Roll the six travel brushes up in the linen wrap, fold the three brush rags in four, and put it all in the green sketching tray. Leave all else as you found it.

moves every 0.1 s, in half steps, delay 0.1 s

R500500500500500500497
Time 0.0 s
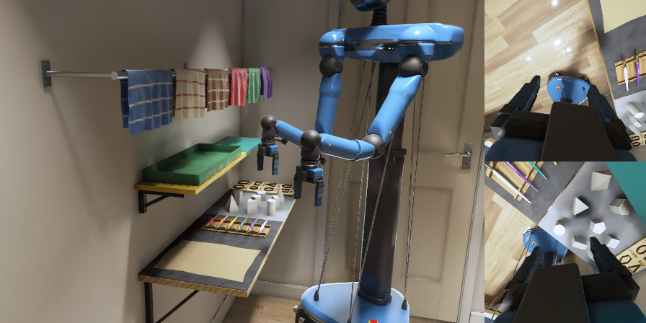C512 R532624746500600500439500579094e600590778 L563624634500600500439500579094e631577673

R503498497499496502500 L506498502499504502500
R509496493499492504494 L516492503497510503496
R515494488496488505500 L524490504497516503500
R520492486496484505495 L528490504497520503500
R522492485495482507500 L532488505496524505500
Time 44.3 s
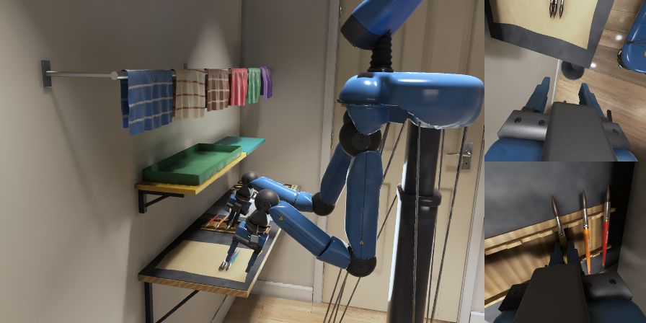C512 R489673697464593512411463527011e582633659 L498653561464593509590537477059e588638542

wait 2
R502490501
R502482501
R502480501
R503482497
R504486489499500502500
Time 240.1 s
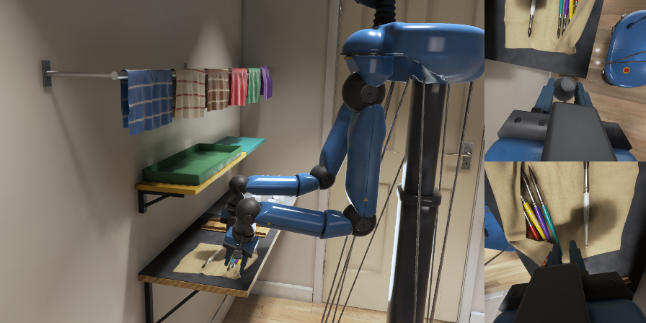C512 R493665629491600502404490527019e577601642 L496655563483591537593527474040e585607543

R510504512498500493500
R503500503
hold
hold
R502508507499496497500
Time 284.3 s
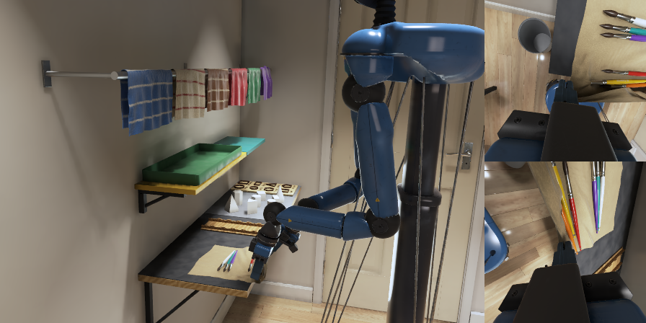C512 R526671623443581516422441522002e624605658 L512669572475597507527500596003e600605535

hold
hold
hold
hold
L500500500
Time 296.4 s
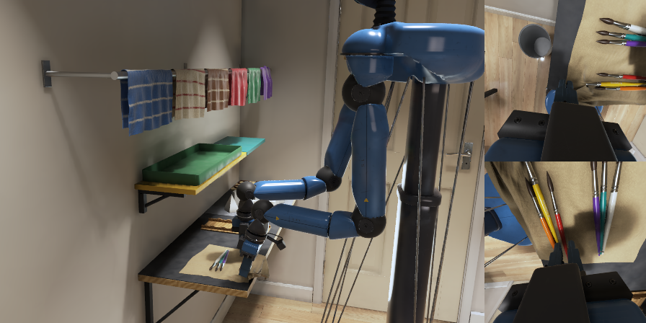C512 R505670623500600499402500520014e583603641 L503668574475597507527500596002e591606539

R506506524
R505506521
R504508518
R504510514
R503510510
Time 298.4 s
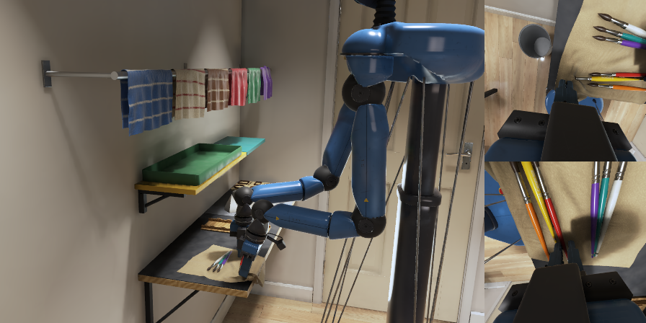C512 R503675624500600500402500519014e580602641 L503668574475597507527500596002e591606539

R491498478
R493498483
R496500488
R498500493
hold
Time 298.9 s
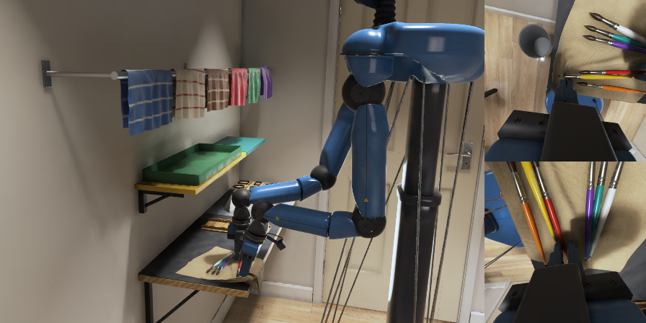C512 R501676619500600500402500518014e577601639 L503668574475597507527500596002e591606539

R500500500
hold
R500498500500500500486
hold
R500500500
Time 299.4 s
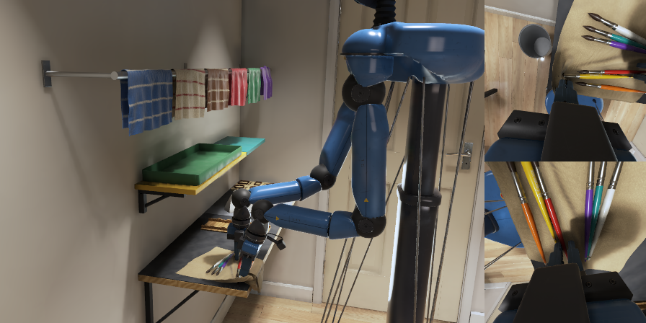C512 R501676618500600500402500518014e577601639 L503668574475597507527500596002e591606539

hold
hold
hold
hold
hold
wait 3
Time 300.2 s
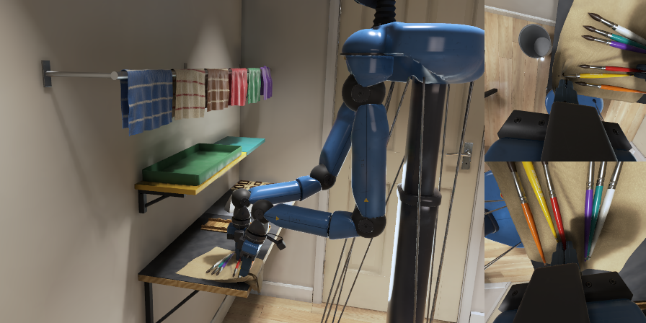C512 R501676618500600500402500518006e577601639 L503668574475597507527500596002e591606539

hold
hold
hold
hold
hold
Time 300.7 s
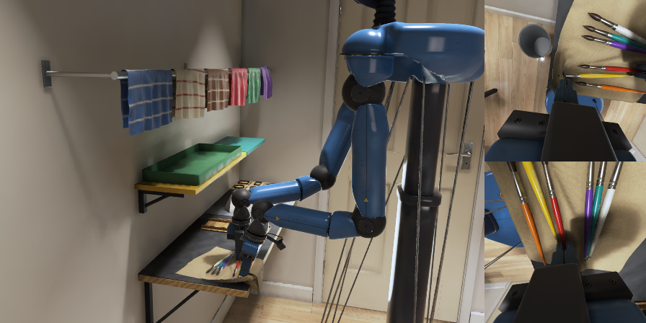C512 R501676618500600500402500518006e577601639 L503668574475597507527500596002e591606539

R500492500501500503500
R498484499501500504500
R497480501501502509500
R496484501502504511500
R491490501504506514500
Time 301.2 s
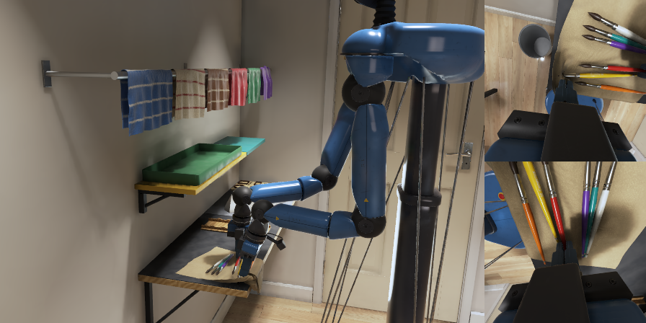C512 R500673618496600501402496519006e579602639 L503668574475597507527500596002e591606539

R485494501504506518500
R480498501505508521500
R478498501505510523500
R480502501505508521500
R487508502505506517500
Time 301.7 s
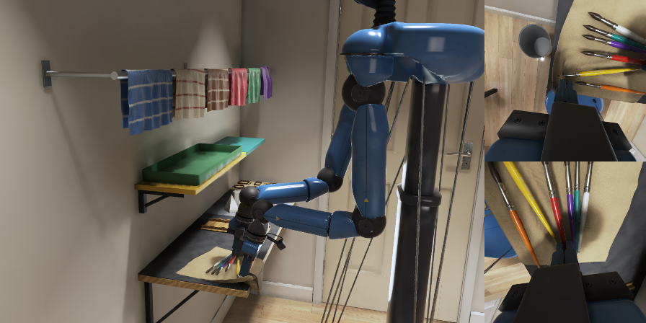C512 R496671619478597506406478525006e584603640 L503668574475597507527500596002e591606539

R489510500504506514500
R491510501502504511500
R496506501502502505500
hold
hold
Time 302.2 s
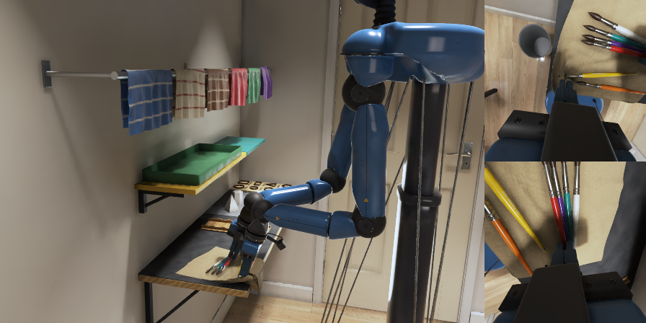C512 R493674619468594510410466529006e586604639 L503668574475597507527500596002e591606539

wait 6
R500500500500500500510
R500500500500500500507
hold
hold
hold
hold
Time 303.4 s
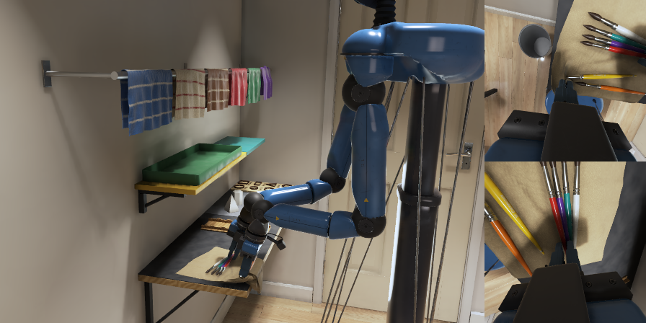C512 R493674619468594510410466529013e586604639 L503668574475597507527500596002e591606539

hold
hold
R500498500
R503488499
R505480498
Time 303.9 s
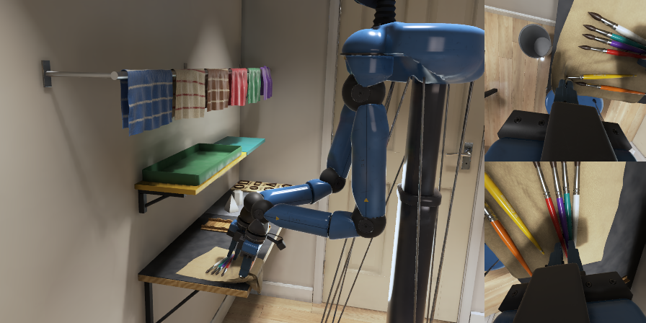C512 R493673619468594510410466529013e586604639 L503668574475597507527500596002e591606539

R509478499
R511478498
R513484492497500497500
R517490489494498492503
R521494484491496484500
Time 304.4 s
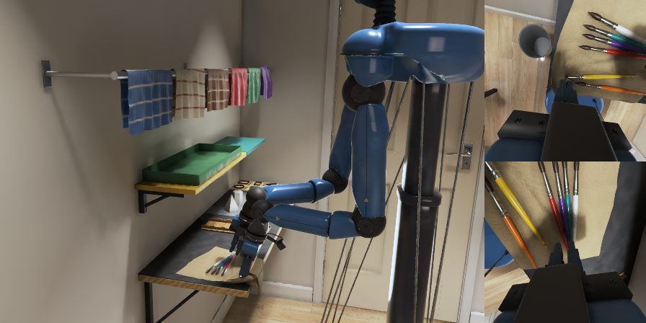C512 R496668618469595509410467529013e589604640 L503668574475597507527500596002e591606539

R524496479489496477505
R527496478487496476500
R528498474488496479500
R530504470490498481500
R530510468493498485500
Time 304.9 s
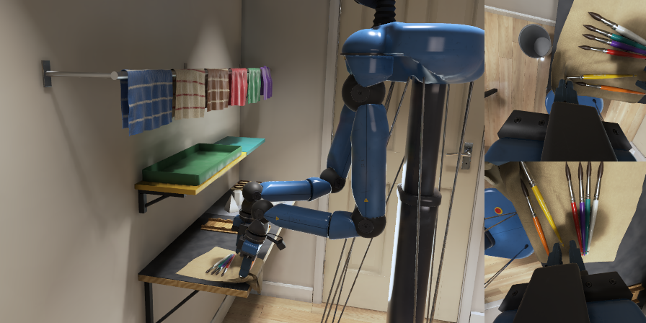C512 R502667612487599499405488528018e586604639 L503668574475597507527500596002e591606539

R526514469494498487500
R522514474495500490500
R514508484
R504504495499500497500
hold
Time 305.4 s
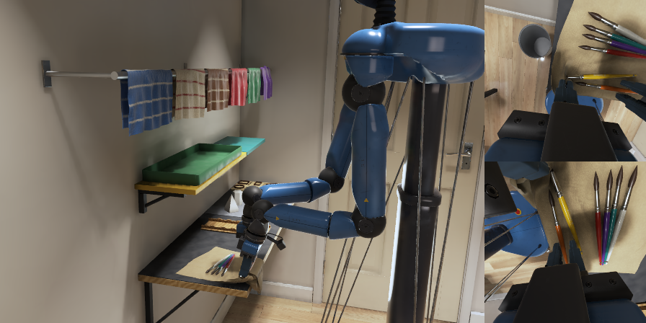C512 R509670605497600494404499527018e584603638 L503668574475597507527500596002e591606539

hold
hold
hold
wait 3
R502502494502500501500
R504508489
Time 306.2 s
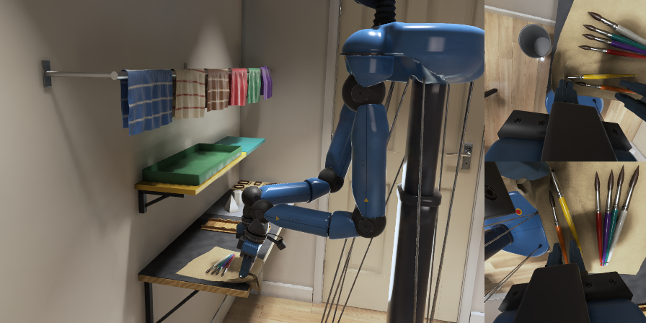C512 R509670605498600493404500527018e584603638 L503668574475597507527500596002e591606539

R505510487503500499500
R503510491
R500512494
R499514497
R500512500
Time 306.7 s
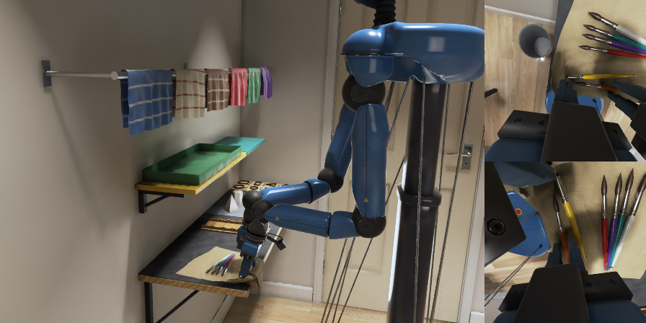C512 R510673602498600495404500527018e583603637 L503668574475597507527500596002e591606539

R500508500
R500504500
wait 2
R502500501500500500482
hold
R500500500
